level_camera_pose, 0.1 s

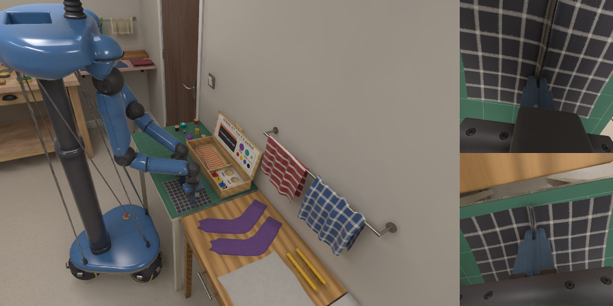R -90 1095 1003, 0 100 0, -87 0 -50, 3. L -165 1095 1142, 0 100 0, -87 0 -50, 3. Base. Camera 1108, 6 60 80, 99 -10 0
R477774501500600500413500450003 L459774536500600500413500450003 B500500500

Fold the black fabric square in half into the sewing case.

R478770501500600500413500450006 L459770536500600500413500450006
